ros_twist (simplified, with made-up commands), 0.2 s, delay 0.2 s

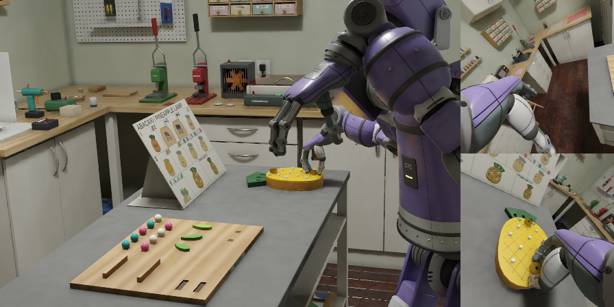R -93 -701 911, -1 1 -100, 36 -93 -1, 28, tips 15 26 124, 23 70 125, 6 68 125, -10 41 65. L 427 235 1281, 0 0 -100, -100 0 0, 96, tips 15 12 123, 21 -106 124, 4 -106 125, -13 -107 122. Base. Camera 954 1235 1569, -35 -90 -26, -93 37 -4

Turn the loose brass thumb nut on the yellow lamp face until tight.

right_twist: {linear: {x: 0.002, y: -0.002, z: 0.005}, angular: {x: -0.01, y: -0.05, z: 1.90}}
right_gripper: {position: 0.032}
right_thumb: {thumb_x: -0.002, thumb_y: -0.012, thumb_z: 0.006}
right_index: {index_x: 0.000, index_y: 0.000, index_z: 0.000}
right_middle: {middle_x: 0.005, middle_y: 0.005, middle_z: 0.001}
right_ring: {ring_x: 0.000, ring_y: 0.000, ring_z: 0.000}
left_twist: {linear: {x: 0.000, y: 0.000, z: 0.000}, angular: {x: 0.00, y: 0.00, z: 0.00}}
left_gripper: {position: 0.096}
left_thumb: {thumb_x: 0.000, thumb_y: 0.000, thumb_z: 0.000}
left_index: {index_x: 0.000, index_y: 0.000, index_z: 0.000}
left_middle: {middle_x: 0.000, middle_y: 0.000, middle_z: 0.000}
left_ring: {ring_x: 0.000, ring_y: 0.000, ring_z: 0.000}
cmd_vel: {linear: {x: 0.000, y: 0.000}, angular: {z: 0.00}}
